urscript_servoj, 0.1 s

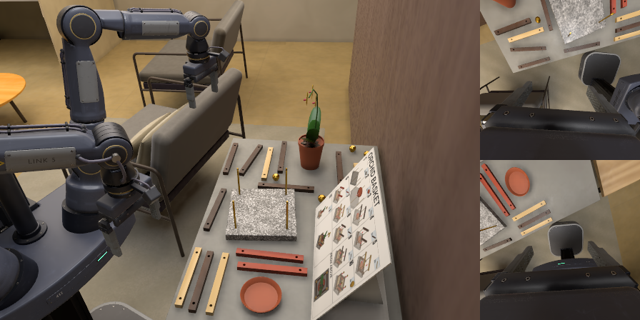R joints -33 33 16 90 -23 75 58, 374 51 324, 0 0 -100, 0 -100 0, 110. L joints 46 -5 -16 89 -11 78 -62, 183 567 363, 0 0 -100, 0 -100 0, 110. Torso joints 572. Base. Camera 907 -319 937, -45 67 -59, 85 53 -6
servoj([-0.5845, 0.5683, 0.2838, 1.5793, -0.3937, 1.3094, 1.0064]) # right
rq_move(0) # right
servoj([0.8100, -0.0907, -0.2779, 1.5532, -0.1886, 1.3677, -1.0807]) # left
rq_move(0) # left
set_torso([0.572])
set_base([0.000, 0.000, 0.0000])

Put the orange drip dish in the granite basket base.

servoj([-0.5791, 0.5718, 0.2760, 1.5920, -0.3956, 1.2920, 1.0179]) # right
rq_move(93) # right
servoj([0.7866, -0.1087, -0.2461, 1.6158, -0.2153, 1.3241, -1.0408]) # left
rq_move(93) # left
